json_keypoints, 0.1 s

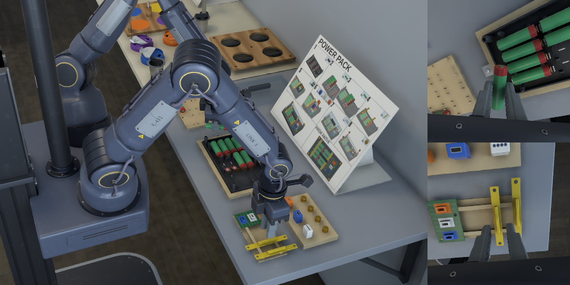R 406 -359 67, 0 0 -100, -2 -100 0, 22. L 440 71 77, 13 22 -97, -49 -84 -26, 17. Base. Camera -120 -1261 1169, 30 72 -63, 93 -37 2
{"right": {"points": [405.5, -358.9, 186.9, 406.1, -338.1, 66.9, 405.3, -379.6, 66.8]}, "left": {"points": [424.4, 44.9, 193.4, 430.8, 55.9, 72.7, 449.0, 87.0, 82.2]}, "base": [0.0, 0.0, 0.000]}

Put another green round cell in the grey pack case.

{"right": {"points": [405.5, -359.2, 186.7, 406.1, -338.3, 66.8, 405.3, -379.8, 66.7]}, "left": {"points": [413.2, 7.3, 192.1, 435.1, 22.3, 74.6, 450.8, 33.5, 80.7]}, "base": [0.1, -0.2, 0.000]}
